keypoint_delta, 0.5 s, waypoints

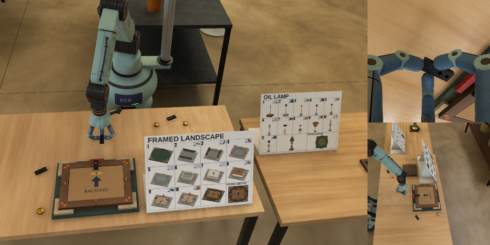R -263 1168 1165, 0 100 1, 14 1 -99, 18, tips 0 -16 132, 15 7 133, -16 7 133. Base. Camera 1221, 5 67 74, 100 -8 0

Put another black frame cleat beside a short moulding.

R557489387488501473516500522t500502499i489498494m511498493 B500500500
